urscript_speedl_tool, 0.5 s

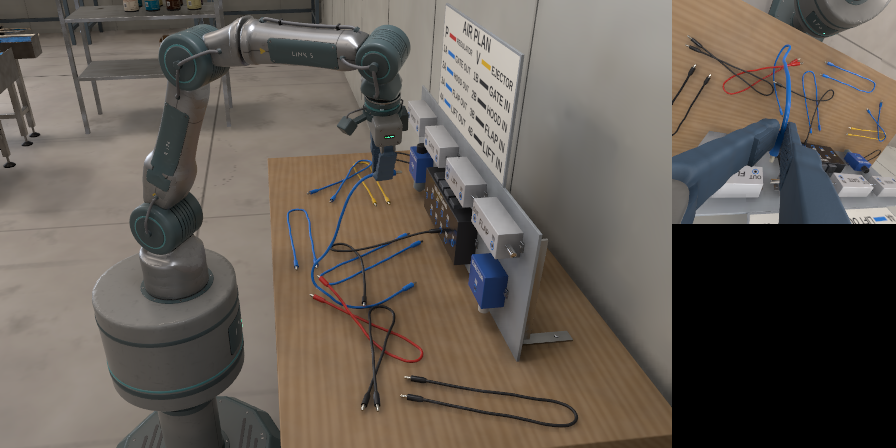R 82 504 1074, 3 97 24, -15 -24 96, 8. Base. Camera 1663, -1 50 87, 100 1 0

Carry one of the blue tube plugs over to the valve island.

speedl(in_tool([0.035, 0.173, -0.108, 0.05, -0.21, -0.17]), a=5)
rq_move(239)
set_base([0.000, 0.000, 0.000])
